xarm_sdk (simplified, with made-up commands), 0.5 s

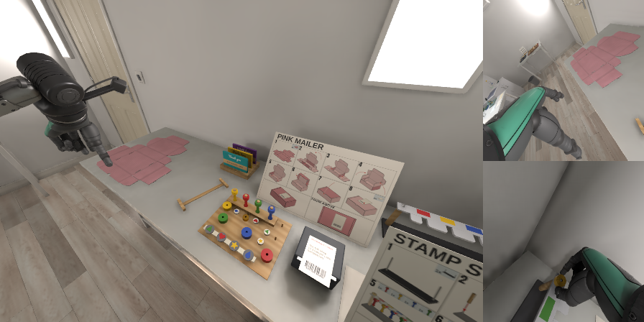R 453 -718 128, 1 0 -100, -34 -94 0, 14, tips 12 25 124, 15 63 125, 7 45 62, -10 42 56, -22 42 50. L 427 452 327, 1 0 -100, -42 -91 -1, 96, tips 15 12 123, 24 -106 124, 6 -107 125, -10 -40 66, -21 -39 59. Base. Head 9 31. Camera 121 13 568, 80 13 -58, 15 -99 -1
right.set_servo_cartesian([453.1, -717.8, 128.5, 180.0, -0.7, -19.7])
right.set_gripper_position(125)
right.move_thumb(12.3, 24.9, 124.1)
right.move_index(15.4, 63.5, 125.1)
right.move_middle(6.8, 44.7, 62.5)
right.move_ring(-9.9, 42.4, 55.7)
right.move_little(-21.9, 41.8, 50.4)
left.set_servo_cartesian([426.9, 451.6, 327.4, -179.7, -0.5, -24.6])
left.set_gripper_position(850)
left.move_thumb(15.3, 12.4, 122.9)
left.move_index(23.7, -106.2, 124.1)
left.move_middle(6.3, -106.7, 125.1)
left.move_ring(-10.0, -39.8, 66.0)
left.move_little(-21.2, -38.9, 59.3)
base.move(0.0, 0.0, 0.0)
head.move(8.6, 31.5)

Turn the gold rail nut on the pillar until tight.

right.set_servo_cartesian([453.1, -717.7, 128.4, 180.0, -0.6, -19.2])
right.set_gripper_position(174)
right.move_thumb(14.3, 20.9, 124.1)
right.move_index(15.4, 68.6, 125.1)
right.move_middle(5.8, 43.3, 73.4)
right.move_ring(-9.8, 39.9, 61.6)
right.move_little(-20.7, 39.0, 58.1)
left.set_servo_cartesian([426.8, 451.6, 327.5, -179.7, -0.5, -24.6])
left.move_thumb(16.2, 12.3, 122.8)
left.move_index(23.8, -106.2, 124.2)
left.move_middle(5.5, -106.3, 125.0)
left.move_ring(-10.0, -39.9, 66.1)
left.move_little(-21.0, -38.9, 59.3)
base.move(0.0, 0.2, 0.0)
head.move(8.5, 31.5)
